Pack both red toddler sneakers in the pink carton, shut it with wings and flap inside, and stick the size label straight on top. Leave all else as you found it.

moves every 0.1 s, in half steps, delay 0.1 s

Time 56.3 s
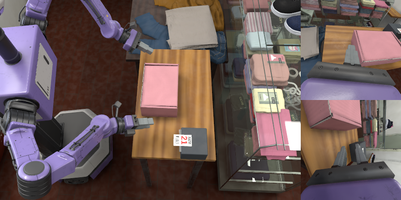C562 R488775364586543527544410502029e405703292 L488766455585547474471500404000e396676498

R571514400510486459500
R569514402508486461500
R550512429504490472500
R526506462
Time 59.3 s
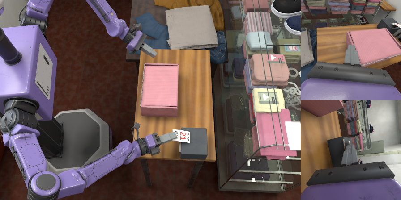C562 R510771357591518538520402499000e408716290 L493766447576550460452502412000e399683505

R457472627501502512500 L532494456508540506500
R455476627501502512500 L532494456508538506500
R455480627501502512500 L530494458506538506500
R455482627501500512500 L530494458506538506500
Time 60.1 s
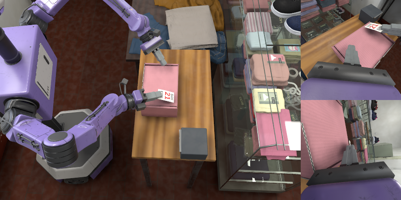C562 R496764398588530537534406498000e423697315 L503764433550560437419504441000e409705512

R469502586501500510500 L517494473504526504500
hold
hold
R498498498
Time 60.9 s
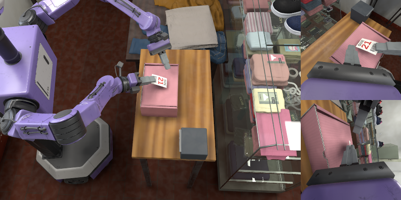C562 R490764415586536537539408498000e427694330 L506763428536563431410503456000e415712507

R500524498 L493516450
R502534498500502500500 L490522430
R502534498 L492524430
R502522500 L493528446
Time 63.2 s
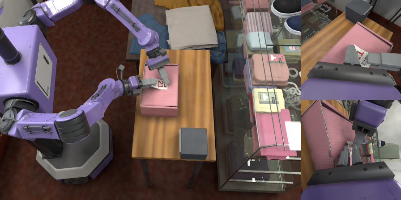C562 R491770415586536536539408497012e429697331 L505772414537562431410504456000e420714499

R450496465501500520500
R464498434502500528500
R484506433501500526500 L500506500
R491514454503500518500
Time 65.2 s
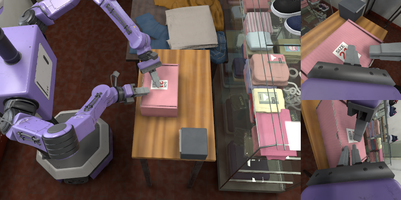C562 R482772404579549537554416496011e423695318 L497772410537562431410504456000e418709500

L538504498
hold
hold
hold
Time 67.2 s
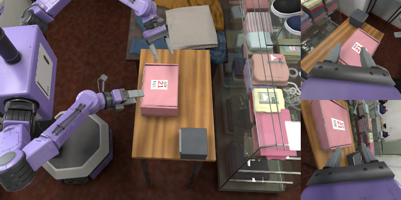C562 R475748384579549537554416496060e395689295 L502747432536562431410504456060e409704511

hold
hold
hold
hold
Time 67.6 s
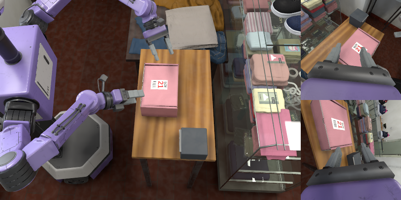C562 R475748384579549537554416496060e395689295 L502747432536562431410504456060e409704511

hold
hold
hold
hold
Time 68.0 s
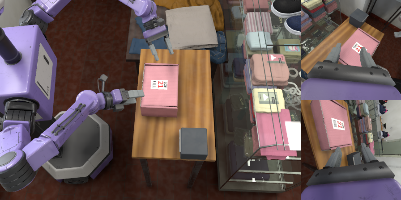C562 R475748384579549537554416496060e395689295 L502747432536562431410504456060e409704511

hold
hold
hold
hold
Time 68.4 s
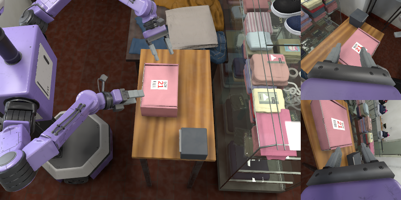C562 R475748384579549537554416496060e395689295 L502747432536562431410504456060e409704511

done
